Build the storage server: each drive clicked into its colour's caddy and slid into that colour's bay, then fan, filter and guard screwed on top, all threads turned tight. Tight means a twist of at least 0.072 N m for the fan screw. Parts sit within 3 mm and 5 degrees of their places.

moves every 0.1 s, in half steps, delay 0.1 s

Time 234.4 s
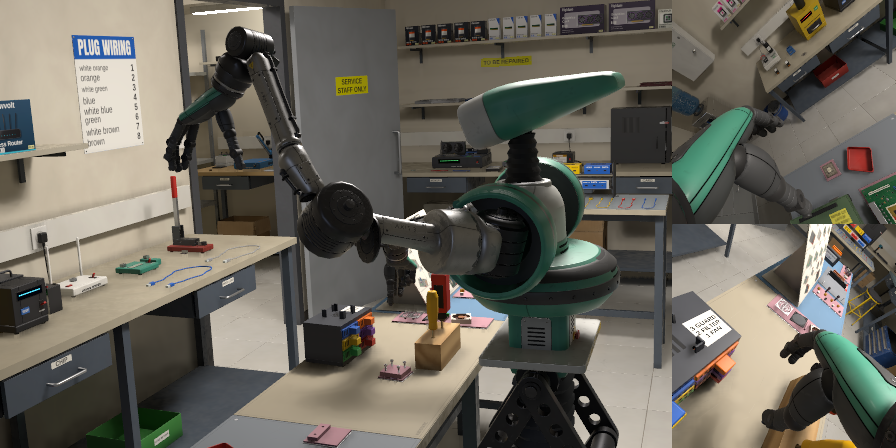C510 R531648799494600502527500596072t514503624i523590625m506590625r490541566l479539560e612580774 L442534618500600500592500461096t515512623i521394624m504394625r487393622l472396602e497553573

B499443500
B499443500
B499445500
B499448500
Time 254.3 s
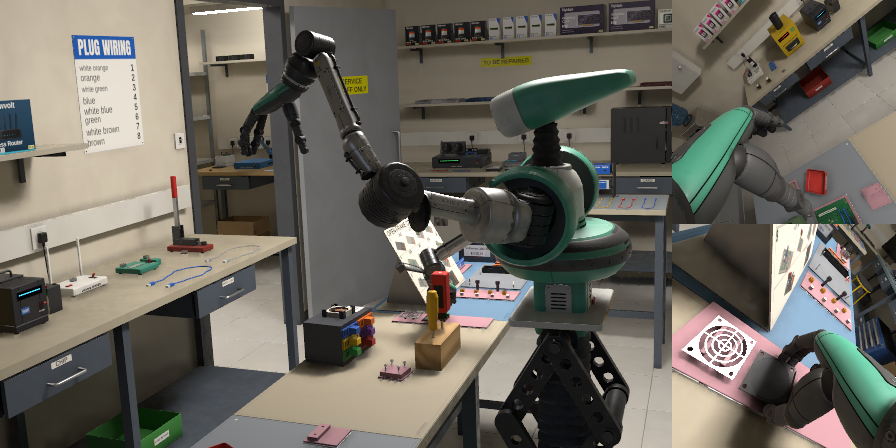C510 R567685866500600500540500592058t515509625i524582625m506581625r490540563l479540557e626592821 L465534669500600500592500461096t515512623i521394624m504394625r487393622l472396602e519553622

R506498499
R511496496
R516496493
R518496492
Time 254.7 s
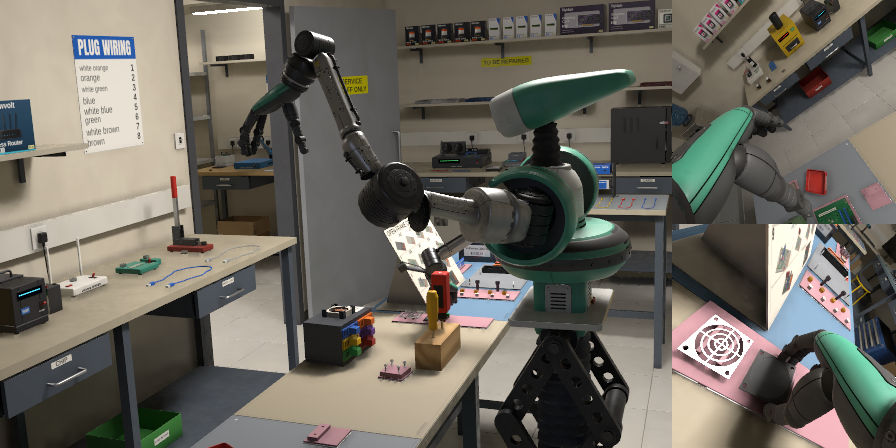C510 R569685866500600500540500592057t515510625i524583625m506581625r490541562l479539556e628591821 L465534670500600500592500461096t515512623i521394624m504394625r487393622l472396602e519553622

R518496494
R518496492
R514498493
hold
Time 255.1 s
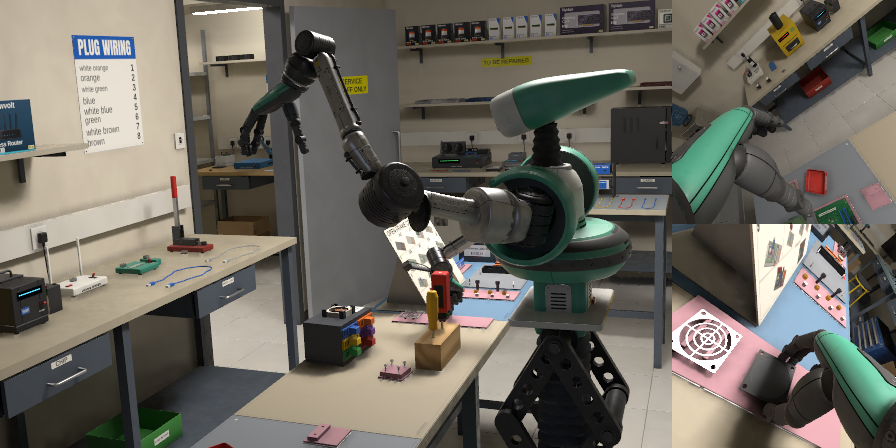C510 R572684864500600500540500592057t515510625i524582625m506581625r490541562l479539556e632590821 L466534669500600500592500461096t515512623i521394624m504394625r487393622l472396602e519553622

Ri500496500m500498500
hold
hold
R500500500t500502500i500499500m500499500
R500504500t500501500i500501500m500501500
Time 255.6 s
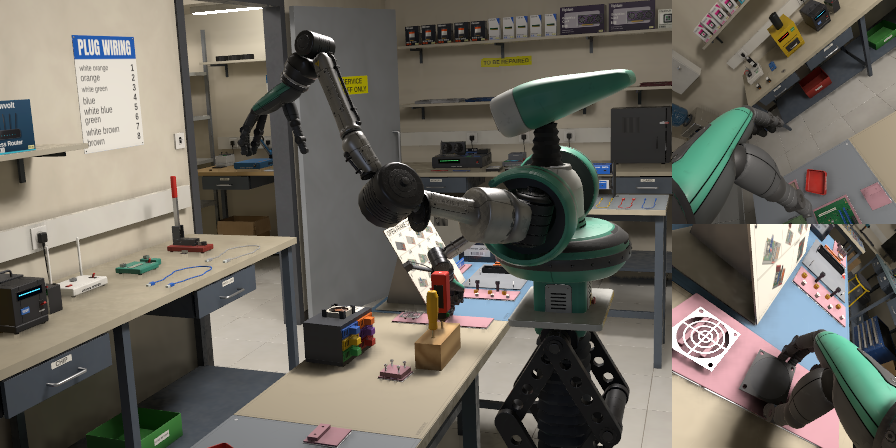C510 R572684865500600500540500592056t515510625i524581626m506580625r490541562l479539556e632590821 L465534669500600500592500461096t515512623i521394624m504394625r487393622l472396602e519553622

Rt500499500i500502500m500502500
R498504501t500498500i500503500m500503500
R486502507t500497500i500503500m500503500
R477500511t500496500i500503500m500503500
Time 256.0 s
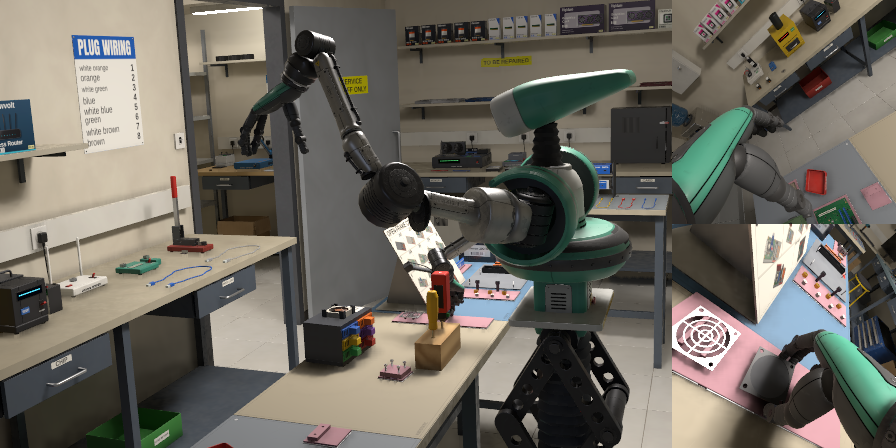C510 R572685865500600500540500592059t515509625i524584626m506582625r490541562l479539556e631591821 L466534669500600500592500461096t515512623i521394624m504394625r487393622l472396602e519553622

R480500508t500494500i500506500m500508500r500500502l500500501
R493500503t500496500l500500502
Rr500500502
Rr500500502l500500502
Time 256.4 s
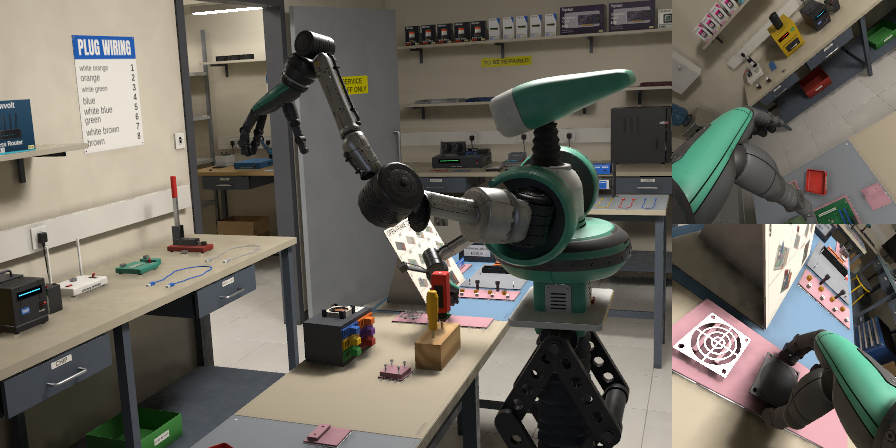C510 R569685866500600500540500592071t515504625i524590626m506590625r490541564l478539558e628592821 L465534669500600500592500461096t515512623i521394624m504394625r487393622l472396602e519553622

hold
hold
R494500499t500504500i499496500m500495500r500499501
R490500498
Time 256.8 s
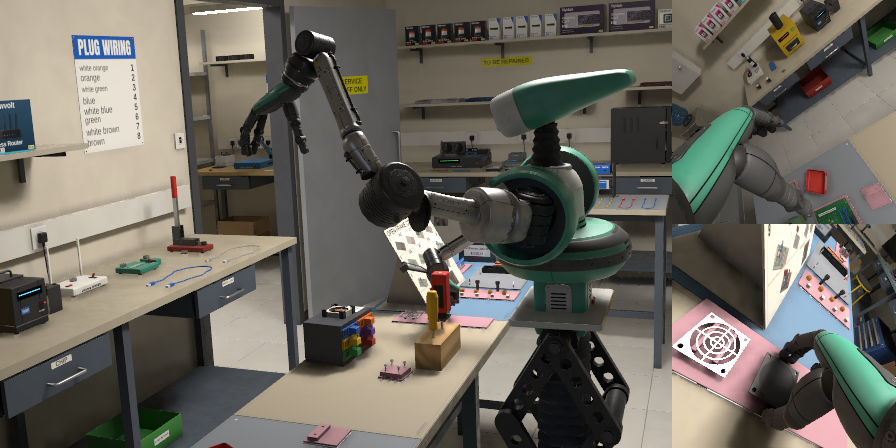C510 R569685866500600500540500592071t515504625i524589626m506590625r490541565l478539559e628592821 L466534669500600500592500461096t515512623i521394624m504394625r487393622l472396602e519553622

Ri500496500m500495500
R496500499t500504500i500496500m500495500
Ri500496500m500495500
Rt500503500i500501500m500495500
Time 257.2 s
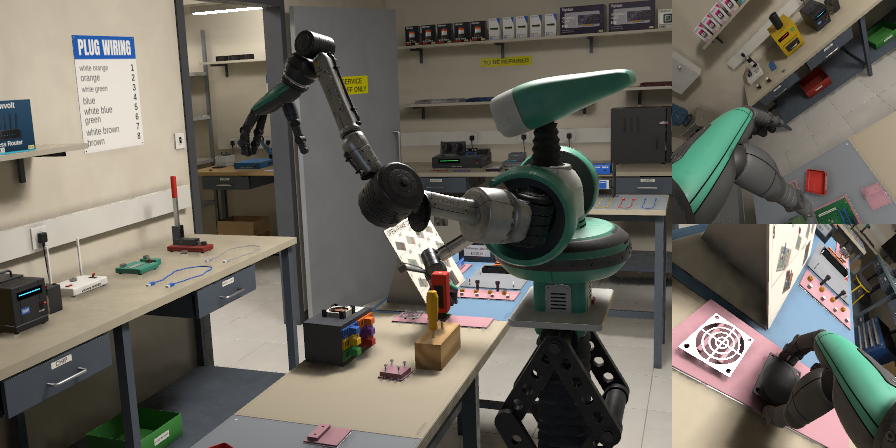C510 R567685866500600500540500592061t515509625i524585626m506583625r490540566l478539559e627592821 L466534669500600500592500461096t515512623i521394624m504394625r487393622l472396602e519553622

R500500500500500500500t500504500i500501500m500495500
Rt500501500i500499500m500499500
Rt500506500i500496500m500498500r500501498l501500499
Rt500508500i500495500m500496499r500500497l501500497
Rr500500497
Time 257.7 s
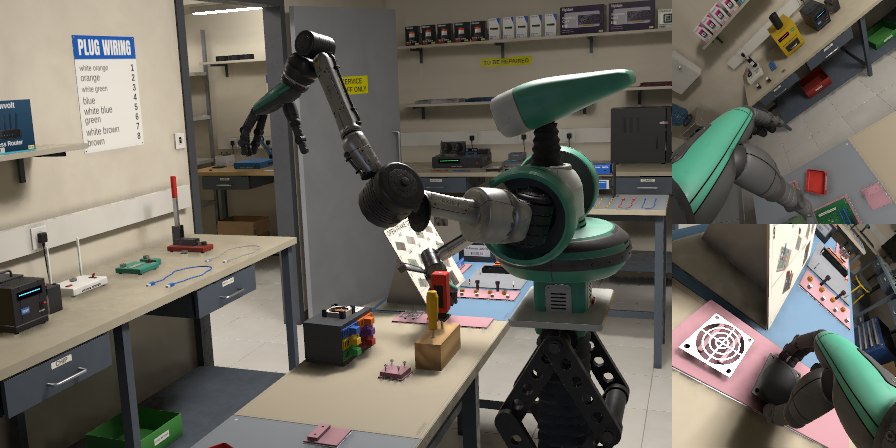C510 R567685866500600500540500592059t515510625i524585626m506582626r490540565l479539559e627592821 L465534669500600500592500461096t515512623i521394624m504394625r487393622l472396602e519553622

Rt500508499i499495500m500495499r500500497
Rr500500497l501500498
R500494498m500494499r500500497l501501498
R499486498r500500497l500500498
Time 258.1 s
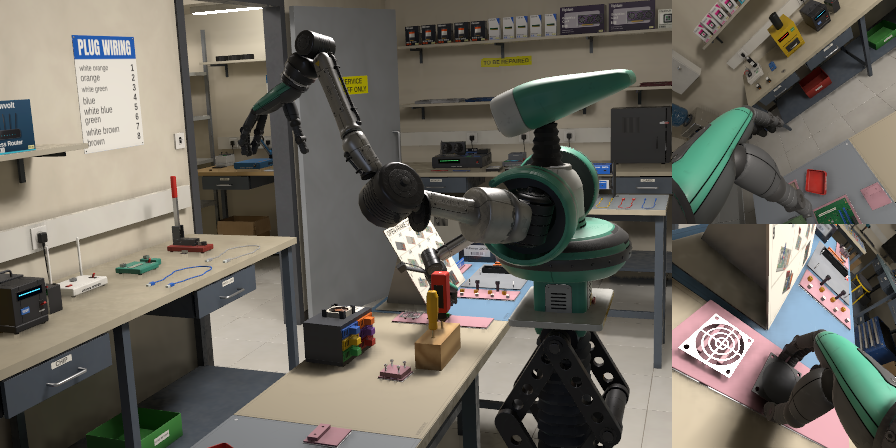C510 R568685866500600500540500592057t515512624i523584626m506583625r490540561l479540555e628592821 L466534670500600500592500461096t515512623i521394624m504394625r487393622l472396602e519553622

R497470495r500500497l500500498
R494454492
R482436479501502502500i500498500r500501498l500501498
R469424466
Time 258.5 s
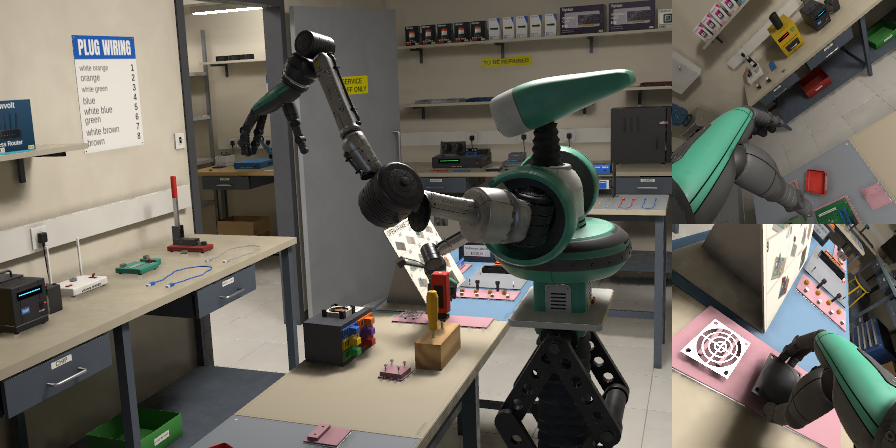C510 R566678865500600500540500592057t515511624i523583626m506582625r490540558l479540553e630589821 L465534669500600500592500461096t515512623i521394624m504394625r487393622l472396602e519553622

R455410455501502504500
R451402447503502505500r499501499l500501499
R448400443503504505500e485478505
R444402440501504504500
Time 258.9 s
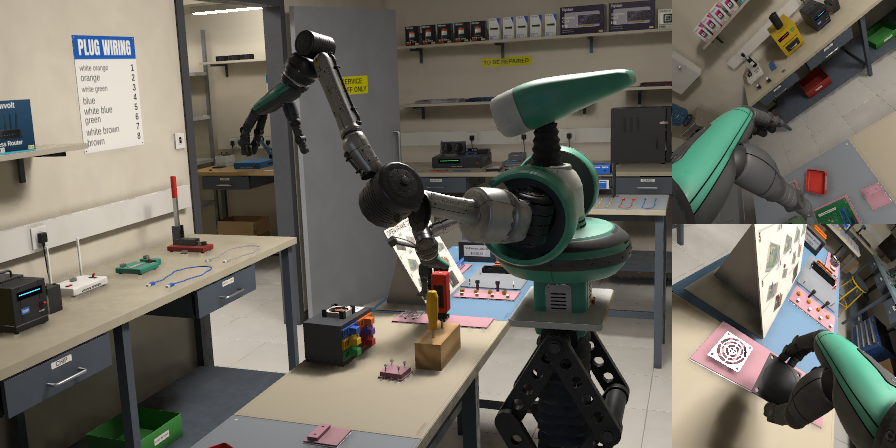C510 R557659855496600502541499591057t515511624i523583626m506582625r490541557l478541551e629584822 L465534669500600500592500461096t515512623i521394624m504394625r487393622l472396602e519553622

R437410434501504506500t499508500r500502499
R431424426503502507500
R421452418503502505500
R414478410503504505500
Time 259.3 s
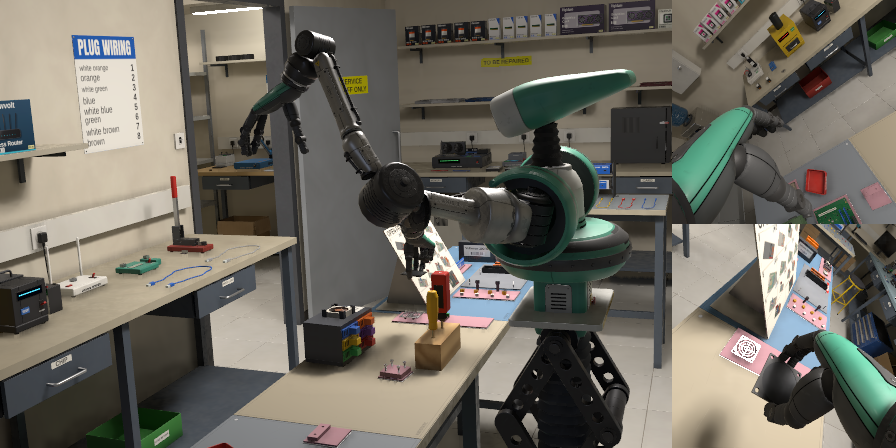C510 R544641840492600504543500590057t514511624i523583626m506582625r490543556l478542551e619584822 L466534669500600500592500461096t515512623i521394624m504394625r487393622l472396602e519553622

R411496407503504505500e405518476
R411502405503502507500e404514470
R413508408501502506500
R415516408501502506500
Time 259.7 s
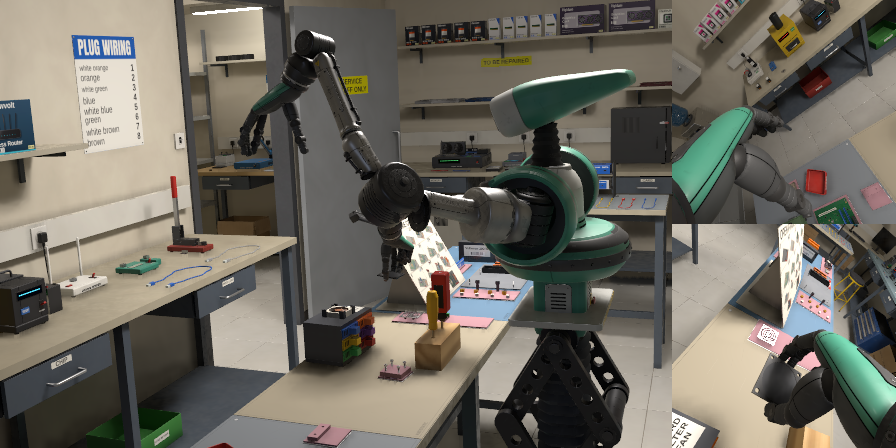C510 R525640821488599506545500589057t514511625i523583626m506582625r490543556l478542551e599588815 L465534669500600500592500461096t515512623i521394624m504394625r487393622l472396602e519553622

R421520416503502505500
R429522424503502505500
R441520435503502505500e438510449
R451516447e449504455
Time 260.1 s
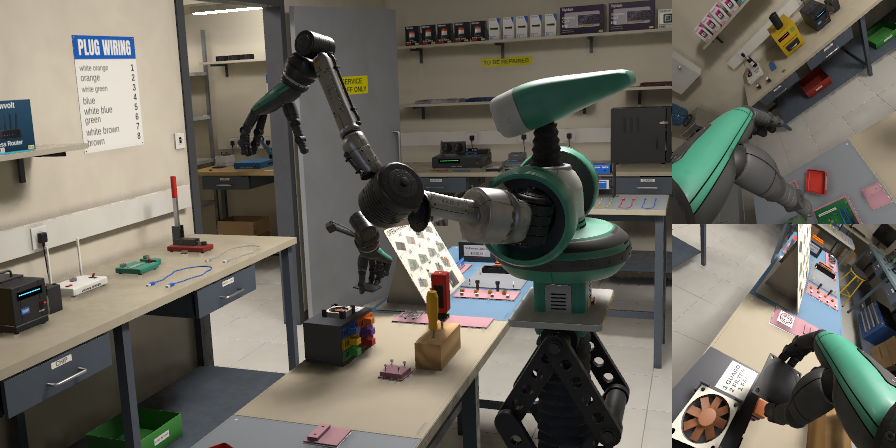C510 R509644804486599508547500588057t514511625i523583626m506582625r490543556l478542551e582592804 L465534669500600500592500461096t515512623i521394624m504394625r487393622l472396602e519553622

R462512460501500504500
R472510469
R486504482
R495502495
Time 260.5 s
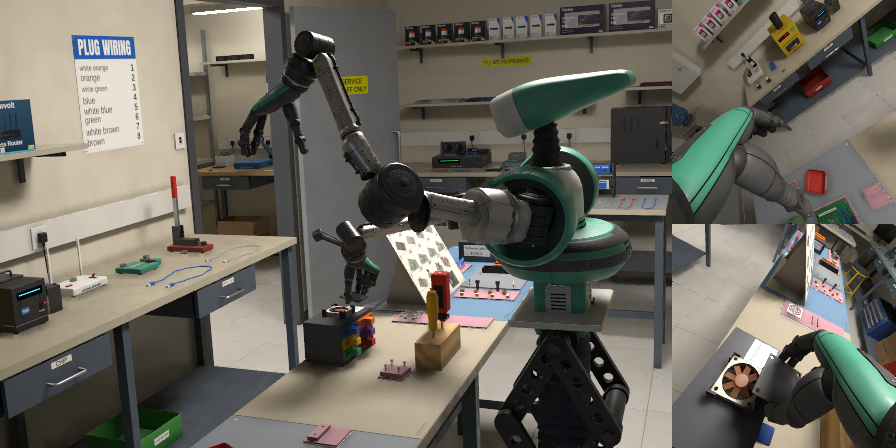C510 R501647795484598509548500588057t514511625i523583626m506582625r490543556l478542551e576593797 L465534669500600500592500461096t515512623i521394624m504394625r487393622l472396602e519553622

hold
hold
R488502507498500500500
R473506512494500499500
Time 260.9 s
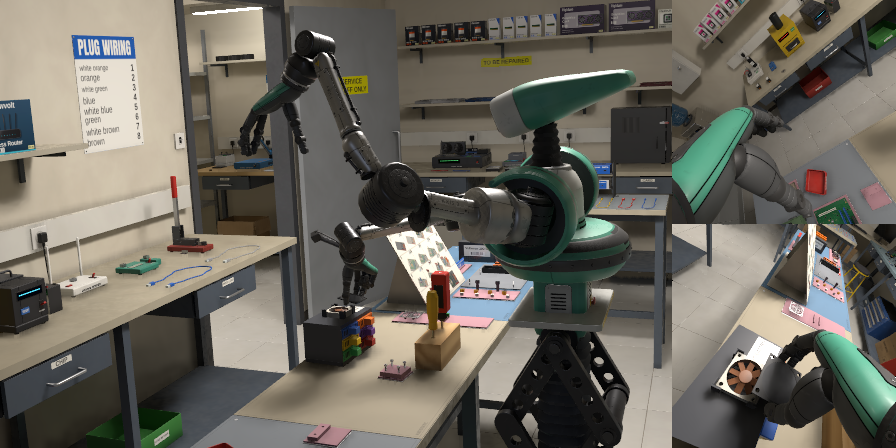C510 R501647795483598509547500588057t514511625i523583626m506582625r490543556l478542551e576593797 L466534669500600500592500461096t515512623i521394624m504394625r487393622l472396602e519553622

R461510516492498498500
R459512519492498498500
R463510518492498498500
R470508514494498501500
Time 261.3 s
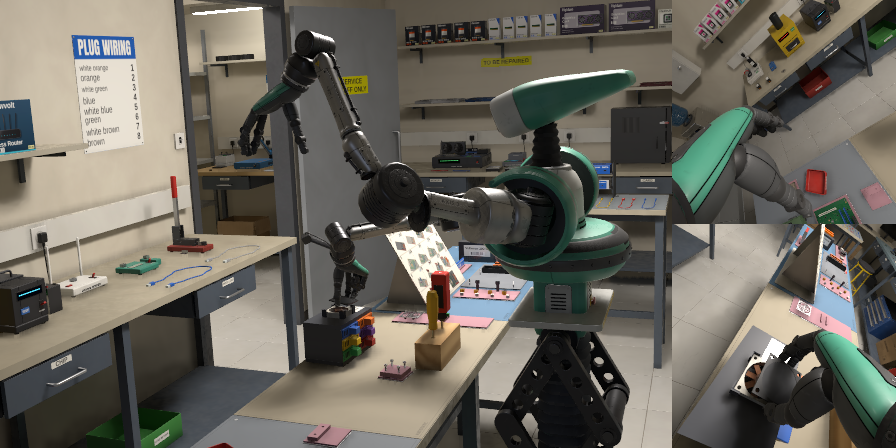C510 R493650799485599503547504588057t514511625i523583626m506582625r490543556l478542551e571592791 L465534669500600500592500461096t515512623i521394624m504394625r487393622l472396602e519553622

R486508509495498503500
R501510504497498505500
R507510504
R505508503
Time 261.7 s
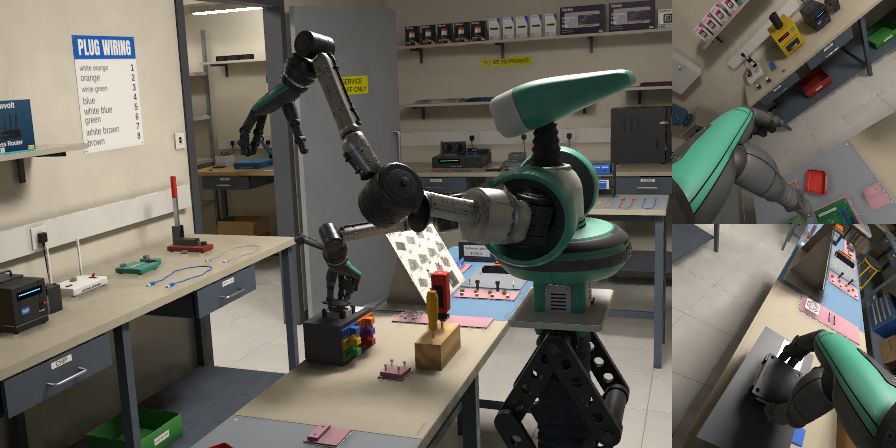C510 R491652800483599499545508589057t514511625i523583626m506582625r490543556l478542551e571593791 L465534669500600500592500461096t515512623i521394624m504394625r487393622l472396602e519553622

R503506503
R503504503502500499500
R500504500509502496500t501508499
R499504498514504493500
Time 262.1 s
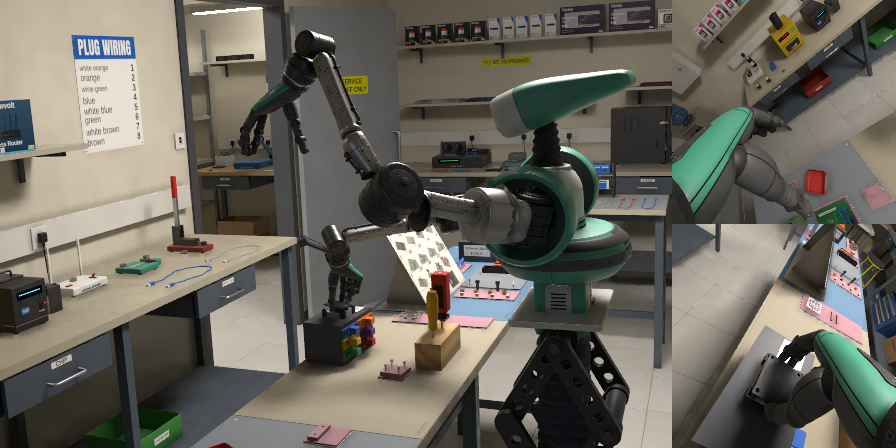C510 R491653801484599501545507589057t515511625i523583626m506582625r490543556l478542551e571593790 L465534669500600500592500461096t515512623i521394624m504394625r487393622l472396602e519553622

R501502494512502494500
R503500495505500495500
R500504498496500489500
R498508501491500484500
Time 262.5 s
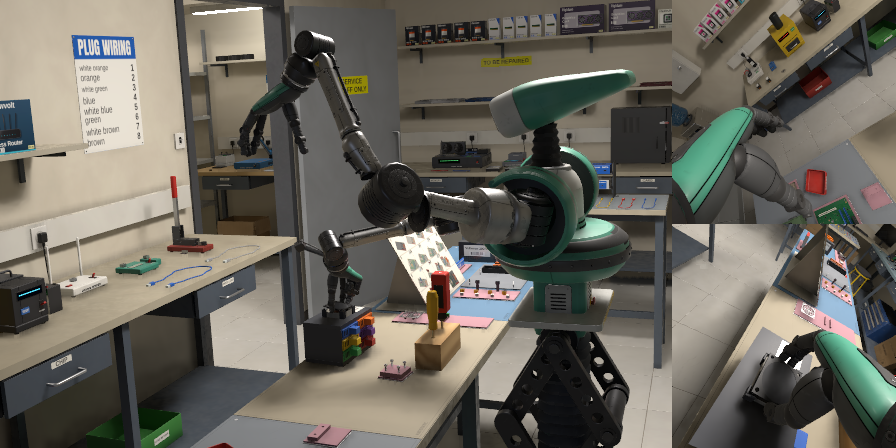C510 R492654800489599507547499588057t515511624i523583626m506582625r490543556l478542551e568593786 L465534669500600500592500461096t515512623i521394624m504394625r487393622l472396602e519553622

R496508501490500483500
R496506501493500488500
hold
hold
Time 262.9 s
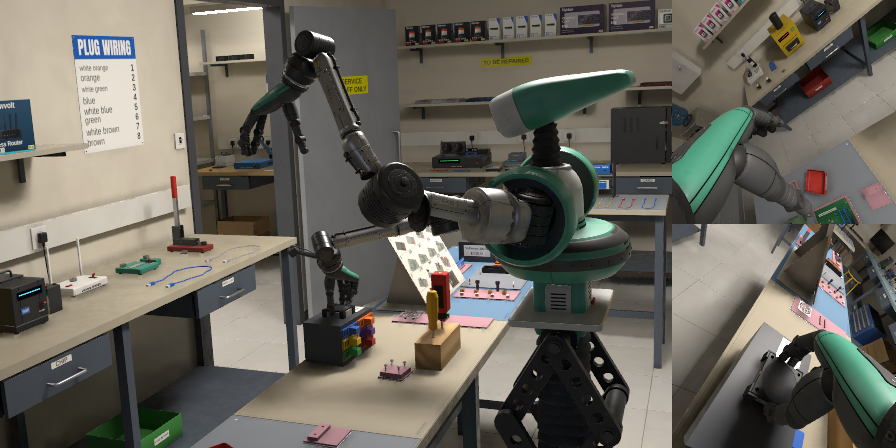C510 R491655801499600501547500588056t515511624i523583626m506582625r490543556l478542551e564592779 L465534669500600500592500461096t515512623i521394624m504394625r487393622l472396602e519553622

R500500500500500500500
hold
R500500500
Rt500505500i501498500m500496500
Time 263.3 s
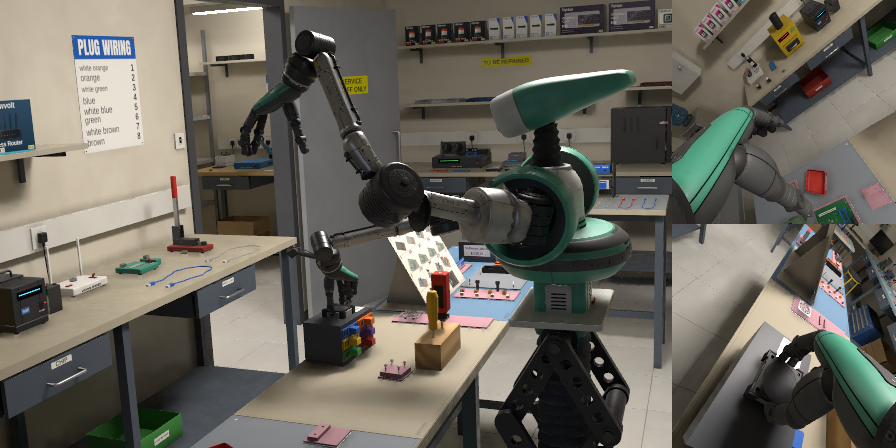C510 R491655801499600501547500588056t515512624i523583626m506582625r490543556l478542551e564592779 L466534670500600500592500461096t515512623i521394624m504394625r487393622l472396602e519553622

Rt500502500i500499500m500498500
Rt500499500i500501500m500501500
Rt500499500i499502500m500501500
Rt500498500i500502500m500502500
Rt500498500i500503500m500502500
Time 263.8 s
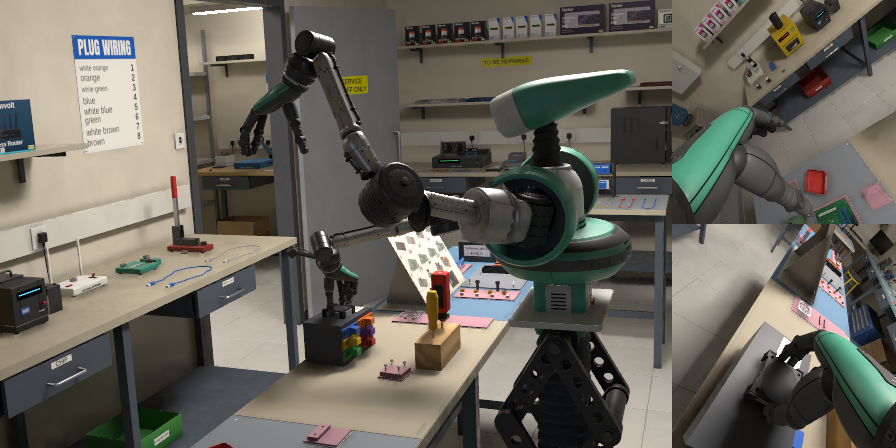C510 R491656801499600501547500588060t515510624i523585626m506584626r490543556l478542551e564592779 L465534669500600500592500461096t515512623i521394624m504394625r487393622l472396602e519553622

Rt500494500i500506500m500505500r500499501l500499501
Rt500494500i500505500m500506500r500499502l501498503
Rr500498506l501498505
Rr500499504l500499504
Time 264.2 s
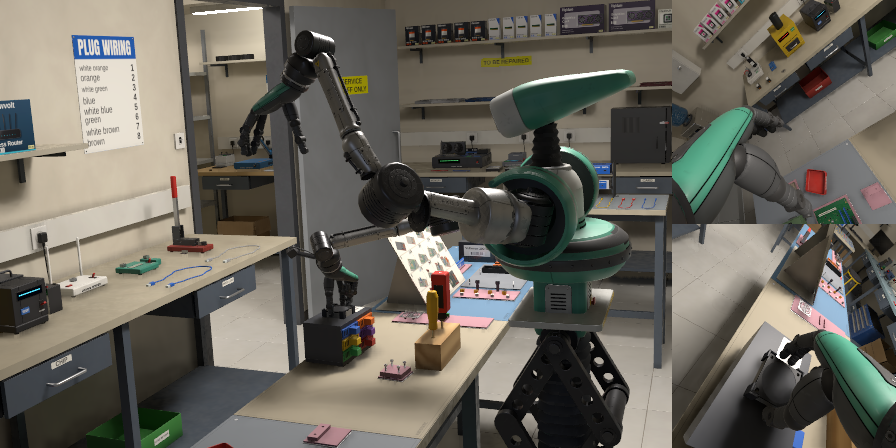C510 R491656800499600501547499588071t515504624i523590626m506589626r490542558l479540553e564592779 L465534669500600500592500461096t515512623i521394624m504394625r487393622l472396602e519553622

hold
R500498500r500498503l500500502
R500496500r500498503
R500492500r500499503l501500502
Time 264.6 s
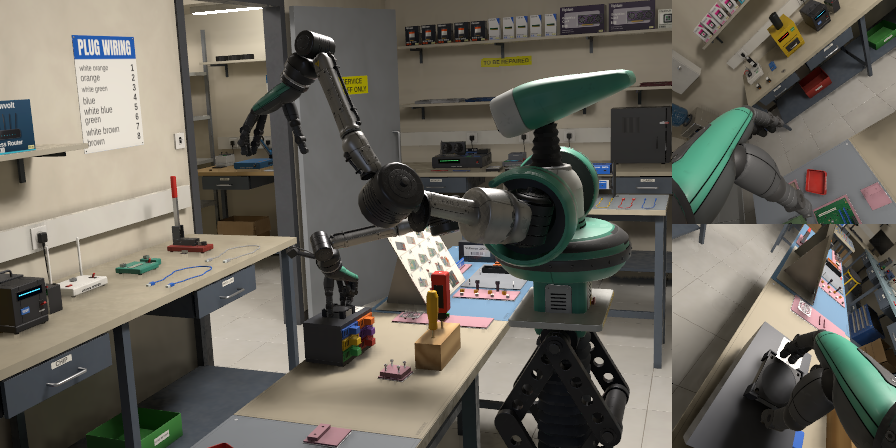C510 R491655800499600501547499588073t515503624i523590626m506590625r490539563l478539557e564592779 L465534669500600500592500461096t515512623i521394624m504394625r487393622l472396602e519553622

R500488500r500500502
R502484500l500500502
R502484500r500501501
R500484500r500501501l500500501
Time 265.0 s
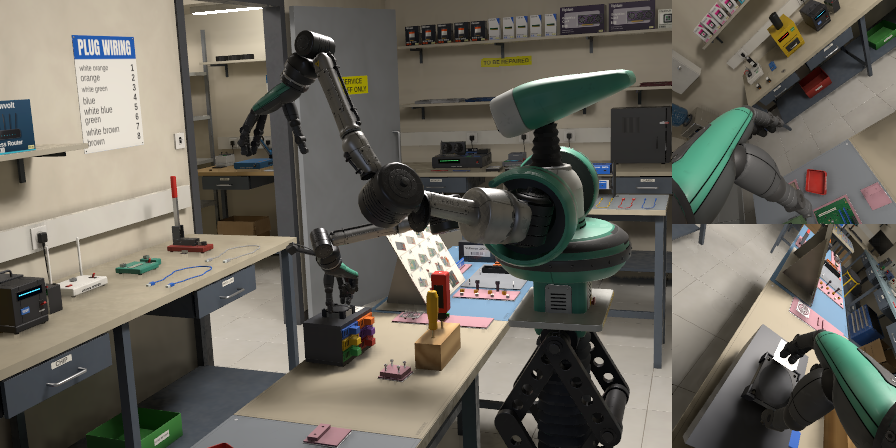C510 R491652801499600501547499588073t515503624i523590626m506590625r490540565l478539559e564591780 L465534669500600500592500461096t515512623i521394624m504394625r487393622l472396602e519553622

R500486500
R500490500
hold
hold
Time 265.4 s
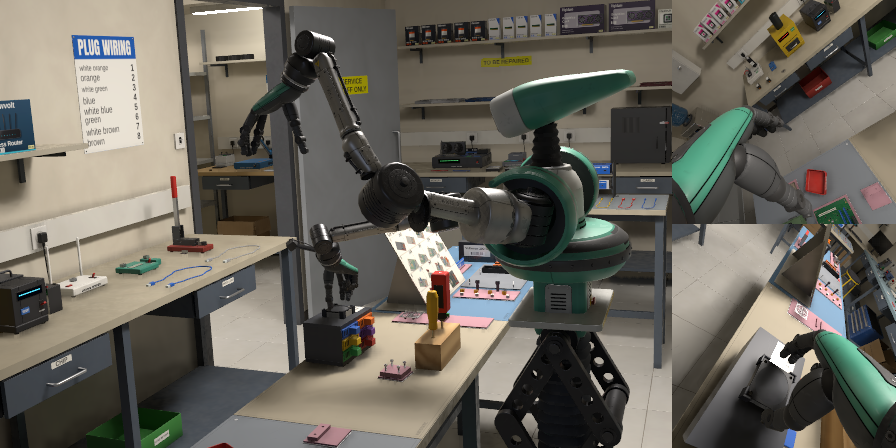C510 R491651801499600501547499588073t515503624i523590626m506590625r490540566l478539559e564590781 L465534669500600500592500461096t515512623i521394624m504394625r487393622l472396602e519553622

hold
R498504500499500498500
R496510499
R498514500
R500514500
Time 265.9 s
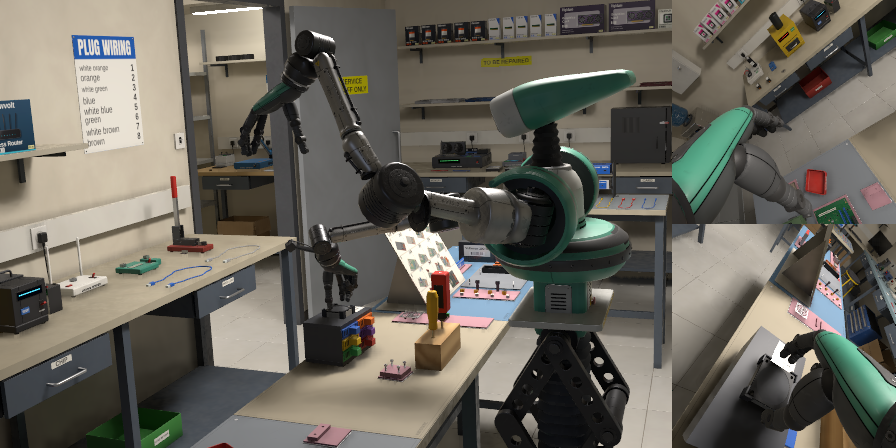C510 R491652800500600500547500588073t515503624i523590626m506590625r490540566l478539559e563590778 L465534669500600500592500461096t515512623i521394624m504394625r487393622l472396602e519553622

R501508502
R503502505
R504500507
R504500507
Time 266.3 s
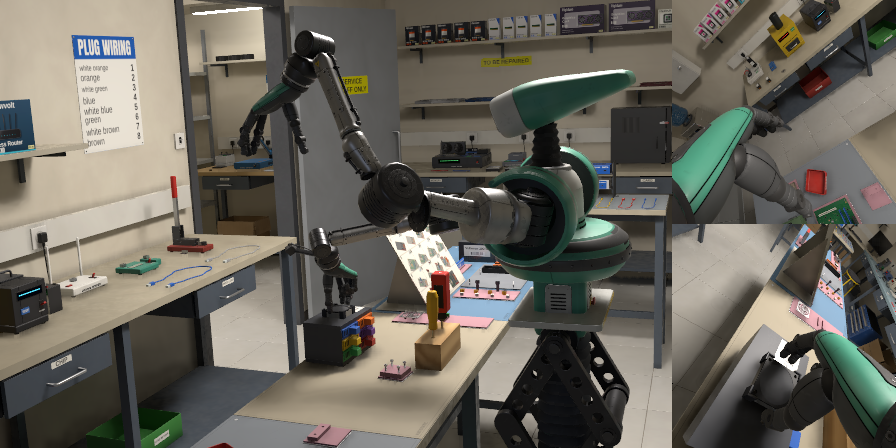C510 R491654801500600500547500588073t515503624i523590626m506590625r490540566l478539559e563591779 L465534669500600500592500461096t515512623i521394624m504394625r487393622l472396602e519553622

hold
hold
R499500498
R497498493
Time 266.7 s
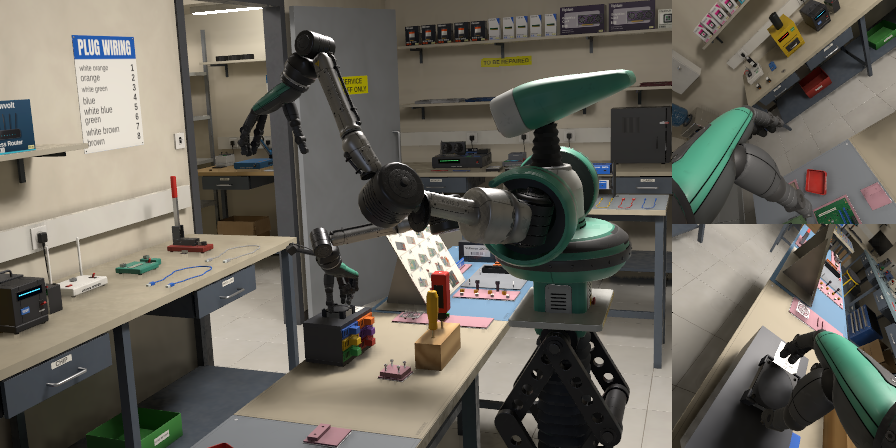C510 R491654802500600500547500588073t515503624i523590626m506590625r490540566l478539559e564591779 L465534669500600500592500461096t515512623i521394624m504394625r487393622l472396602e519553622

R496496491
R496494493
R499490496
R500484498
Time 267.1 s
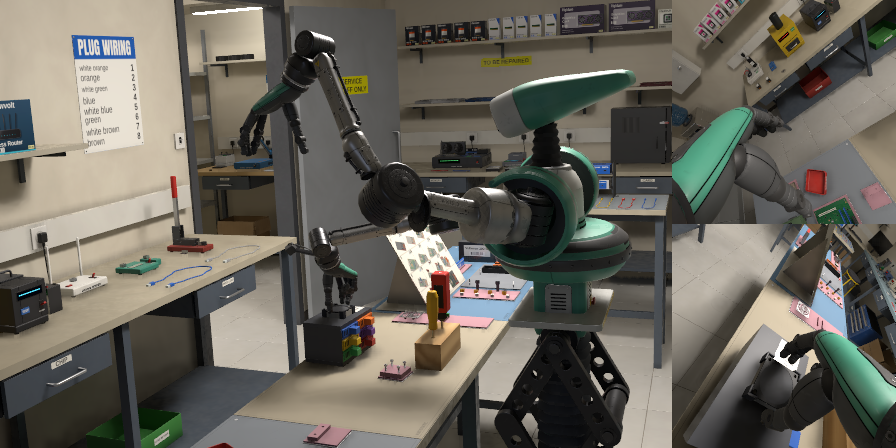C510 R491653800500600500547500588073t515503624i523590626m506590625r490540566l478539559e563591778 L465534669500600500592500461096t515512623i521394624m504394625r487393622l472396602e519553622

R501478502
R501474504e501482513
R501482502
R502492500
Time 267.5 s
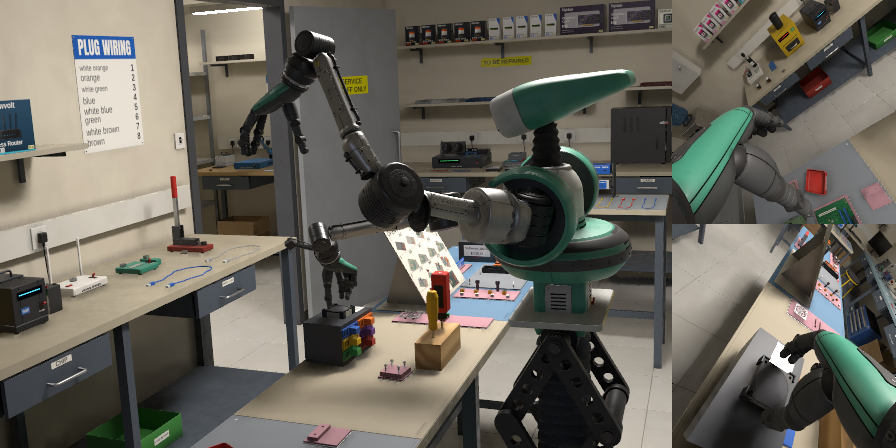C510 R491648801500600501547499588073t515503624i523590626m506590625r490540566l478539559e563588780 L465534669500600500592500461096t515512623i521394624m504394625r487393622l472396602e519553622

hold
hold
R497514493
R497528487500502498500
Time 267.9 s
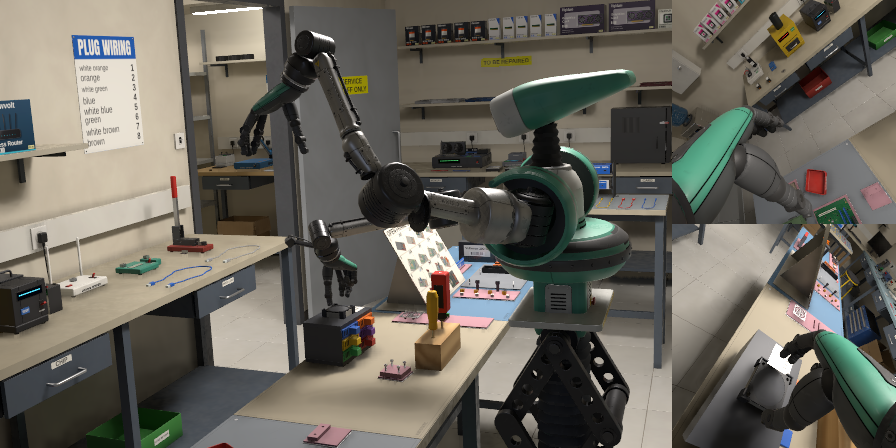C510 R491648801500600500547500588073t515503624i523590626m506590625r490540566l478539559e563588780 L465534669500600500592500461096t515512623i521394624m504394625r487393622l472396602e519553622

R498530489
R499522496
R500512500
hold
